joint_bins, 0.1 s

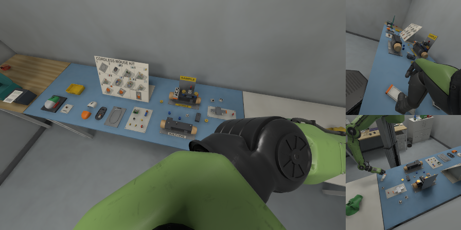R joints -63 54 61 53 46, 35 -492 67, 7 21 -97, 95 28 13, 30, tips 16 16 107, 16 78 108, 6 44 74, -10 40 66. Torso joints 866. Base. Camera 105 -35 803, 40 -26 -88, -54 -84 0

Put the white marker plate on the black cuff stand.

127 127 131 122 126 78 128 128 128 128 128 128 128 128 128 128 128 128 128 128 128 128
